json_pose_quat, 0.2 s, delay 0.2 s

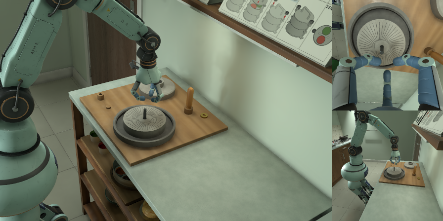R 449 -86 1008, 6 -3 -100, 93 -36 6, 29, tips 0 -24 133, 19 11 132, -20 10 132. Base. Camera -262 -1056 1803, 52 63 -57, 80 -60 6
{"arm": {"position": [0.449, -0.086, 1.008], "rotation": [0.027, 0.825, 0.564, 0.016], "gripper": 0.029, "thumb": [0.000, -0.024, 0.133], "index": [0.019, 0.011, 0.132], "middle": [-0.020, 0.010, 0.132]}, "base": [0.000, 0.000, 0.000]}

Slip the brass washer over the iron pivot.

{"arm": {"position": [0.543, -0.110, 1.013], "rotation": [0.026, 0.837, 0.546, 0.023], "gripper": 0.044, "thumb": [0.000, -0.030, 0.133], "index": [0.026, 0.015, 0.132], "middle": [-0.026, 0.014, 0.133]}}
